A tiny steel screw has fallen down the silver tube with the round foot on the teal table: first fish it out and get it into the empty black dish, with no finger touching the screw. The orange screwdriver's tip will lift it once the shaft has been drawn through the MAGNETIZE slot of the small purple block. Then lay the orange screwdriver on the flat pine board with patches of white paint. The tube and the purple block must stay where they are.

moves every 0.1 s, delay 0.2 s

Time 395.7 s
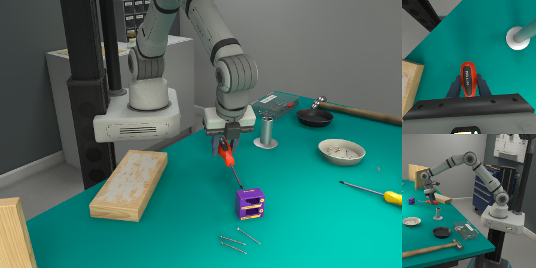C525 R513602449494593536599500516035e483507504

R510460513513512500500
R509466512513511500500
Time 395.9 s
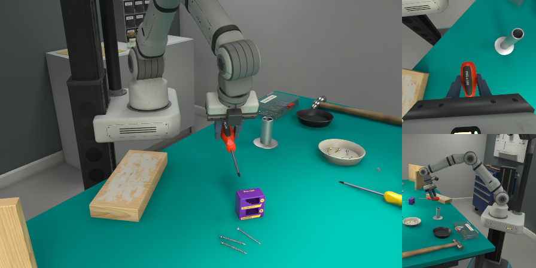C525 R515592452497589545600500507035e482506504

R509471511513511500500
R510475511512511499500
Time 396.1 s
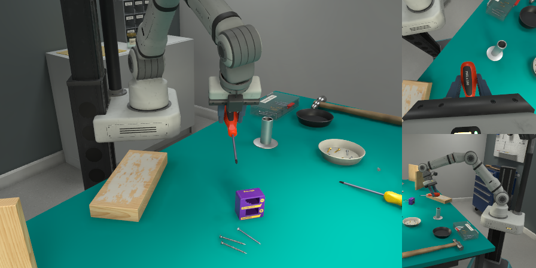C525 R518583455501585553600500498035e482506504

R509479511511510498500
R508483510511509498500
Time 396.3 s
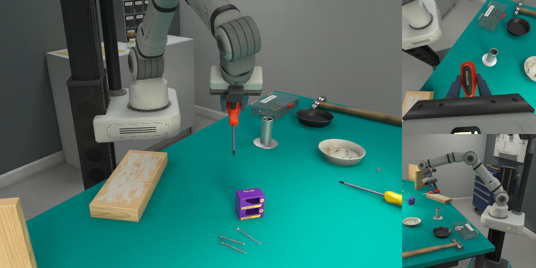C525 R520577457506579561599500490035e481506504

R509485509510509498500
R509487509510509498500
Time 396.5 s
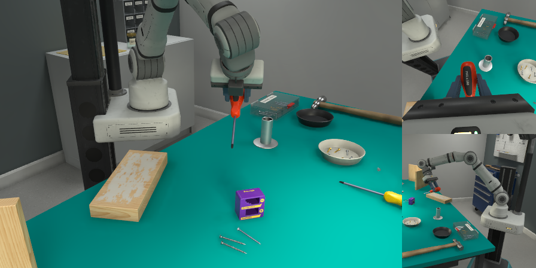C525 R522572459512574566598500482035e481506503

R508488509509509497500
R508489509509509497500
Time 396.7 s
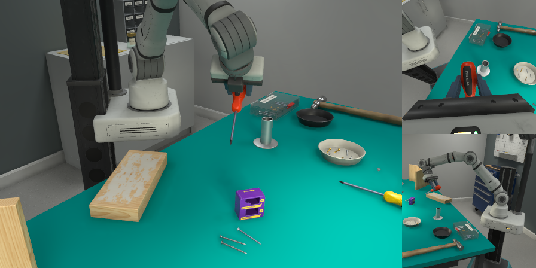C525 R524569461518568571597500476035e480506503

R508489508509509497500
R509490508509509496500
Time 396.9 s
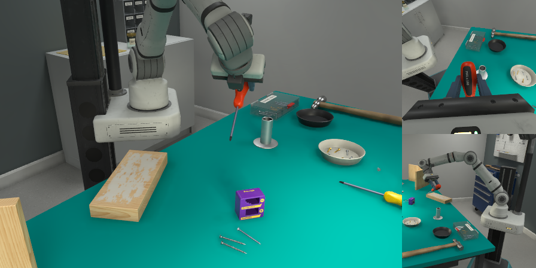C525 R526566463524563574595500469035e479506503

R509490508509509496500
R508490508509509496500
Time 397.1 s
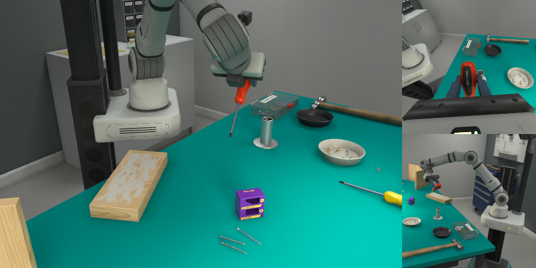C525 R528564465530557576593500463035e478505504

R508490508509509495500
R509491507508509495500
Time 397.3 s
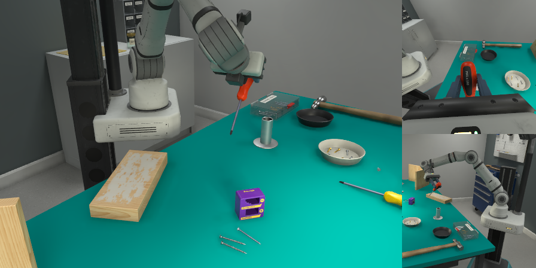C525 R530562467537551578590500456035e477504504

R509491507508509495500
R508491507508509495500
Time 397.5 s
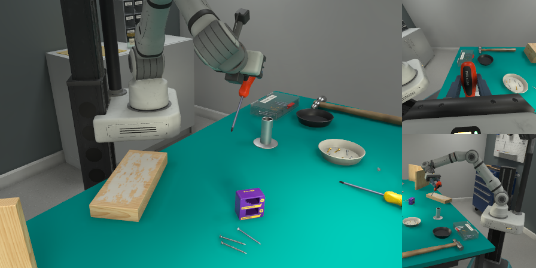C525 R531559469545544578587500450035e476503505

R508492507508509495500
R508493507508509494500
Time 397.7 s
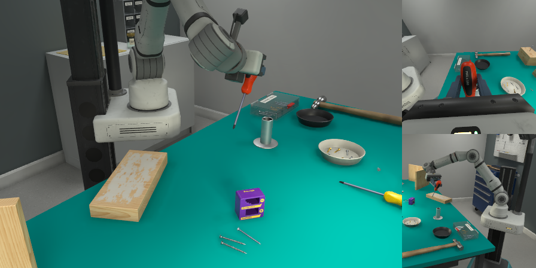C525 R534558470551537577583500445035e475502506

R508493507507509494500
R508493506507509494500
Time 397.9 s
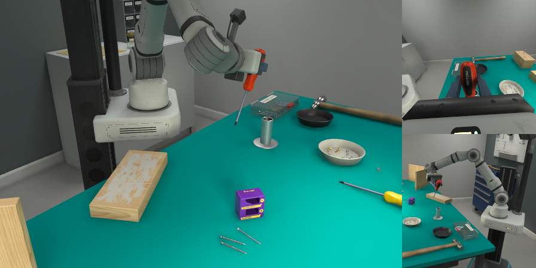C525 R535556472558531575579500439035e474500508

R508493507507508493500
R509494506507508493500
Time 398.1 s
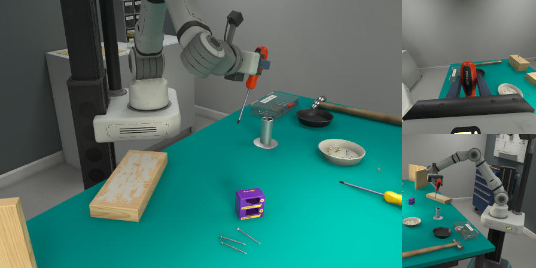C525 R537554473564524573575500434035e473499509

R508494506507509493500
R508494506506509493500
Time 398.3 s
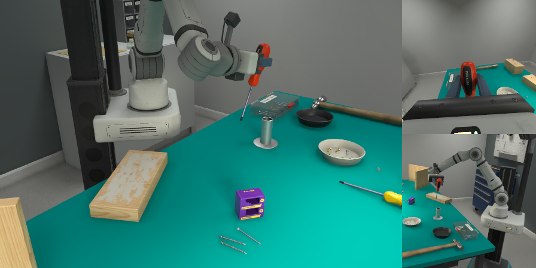C525 R539553474570516570570500429035e473498510

R507495506506509493500
R508496506506509492500
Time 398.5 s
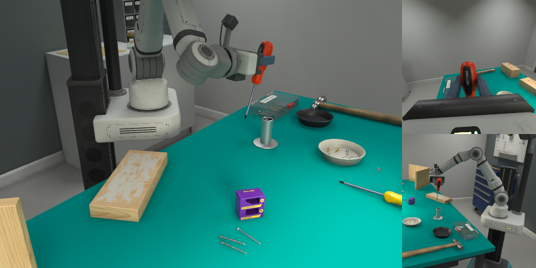C525 R541552476575509565566500424035e472497512

R508496506506509492500
R507497506505508492500
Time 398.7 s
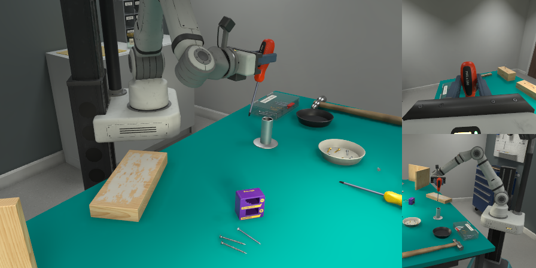C525 R542551477580502560560500420035e472496513

R507497506505508492500
R507497505505509492500
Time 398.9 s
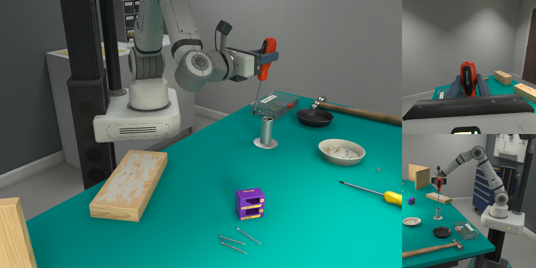C525 R544550478584494554555500416035e472495514

R507498505504509492500
R505499504503507493500
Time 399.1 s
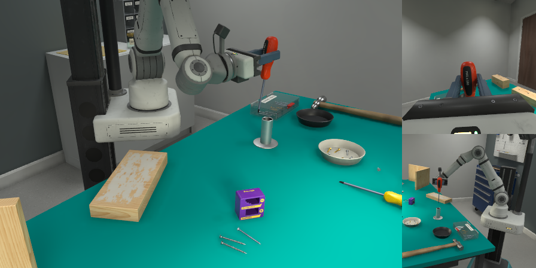C525 R546549479586487549549500413035e473494515

R503499503503504495500
hold
